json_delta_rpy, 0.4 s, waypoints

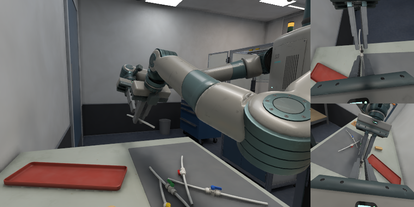R 709 63 175, -34 74 -58, 78 57 26, 18. L 693 101 143, 39 -44 -81, -84 -53 -11, 13. Base. Camera 559 736 308, 11 -98 -15, -99 -11 3

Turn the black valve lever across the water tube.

{"right": {"position": {"x": -0.4, "y": 1.9, "z": -2.4}, "rotation": {"roll": 0.0, "pitch": -0.1, "yaw": 0.0}}, "left": {"position": {"x": -0.1, "y": 0.2, "z": 0.0}, "grip": 0.00}}
